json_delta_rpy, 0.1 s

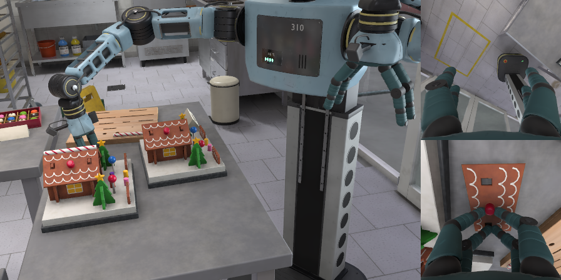R 484 -435 25, -16 5 -99, -32 -95 1, 12, tips 19 -15 131, 19 12 131, -19 7 131, -19 -5 131. L 358 327 301, 0 0 -100, 0 -100 0, 112, tips 19 66 131, 19 -66 131, -19 -66 131, -19 66 131. Base. Camera 1050 603 563, -66 -63 -41, -68 73 -4

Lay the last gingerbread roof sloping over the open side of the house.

{"right": {"position": {"x": 0.2, "y": 0.3, "z": 5.1}, "rotation": {"roll": 0.2, "pitch": -0.1, "yaw": 0.0}, "grip": 0.00, "index": {"index_x": 0.0, "index_y": -1.0, "index_z": -0.3}, "ring": {"ring_x": 0.0, "ring_y": 1.1, "ring_z": -0.9}}}
